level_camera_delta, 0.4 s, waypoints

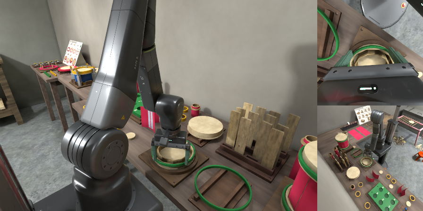R 35 494 537, 0 100 0, -98 0 21, 110. Base. Camera 1401, -1 44 90, 100 2 0

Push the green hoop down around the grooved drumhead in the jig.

R499519498500500500500 B500500500
